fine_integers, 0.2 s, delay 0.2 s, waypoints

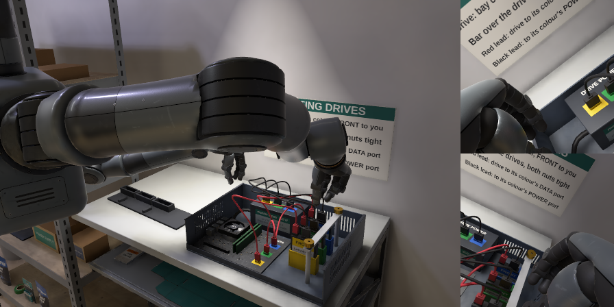R 621 -233 233, -5 21 -98, 96 27 1, 19, tips 16 29 123, 25 65 124, 6 64 124, -13 41 65. L 610 116 165, 4 -3 -100, -95 -32 -3, 20, tips 16 -29 123, 25 -65 125, 6 -65 124, -13 -40 65. Base. Camera 10 -790 636, 51 79 -34, 83 -55 -3
62095,-23338,23277,-17858,-23697,-2138,1914,1620,2910,12335,2516,6510,12448,560,6437,12435,-1322,4103,6471,61037,11578,16504,25532,-18262,797,1959,1636,-2863,12328,2512,-6475,12466,560,-6470,12433,-1313,-4027,6543,0,0,0

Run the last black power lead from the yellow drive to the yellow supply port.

61694,-25031,30095,-19355,-23187,-1168,1967,1628,2882,12339,2512,6520,12447,560,6468,12451,-1332,4064,6656,53243,16308,19150,24810,-19423,-278,1936,1654,-2827,12278,2546,-6481,12466,560,-6479,12430,-1321,-4024,6662,5,2,8
